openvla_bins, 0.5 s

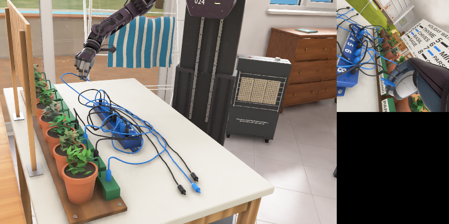R -325 -135 1253, -26 96 14, -4 13 -99, 9, tips 13 29 104, 19 50 105, 5 50 105, -9 36 47, -18 35 42. Base. Camera 536, 9 -91 -40

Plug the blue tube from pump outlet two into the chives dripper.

130 116 106 107 67 162 0 128 127 129 128 127 128 128 128 128 128 128 128 128 128 128 128 128 128
